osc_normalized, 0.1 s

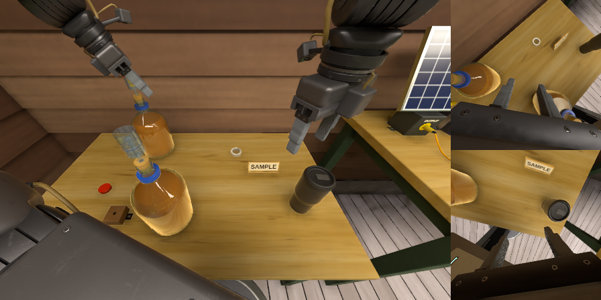R 396 -38 1135, 1 0 -100, 77 -64 1, 70. L 444 405 1152, 36 -27 -89, -58 -81 1, 45. Base. Camera 126 31 1327, 66 26 -70, 37 -93 0

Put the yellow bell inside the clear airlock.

[0.000, 0.000, 0.000, 0.000, 0.000, 0.000, -0.27, 0.021, 0.139, -0.041, -0.009, 0.000, 0.097, 0.19, 0.000, 0.000, 0.000]
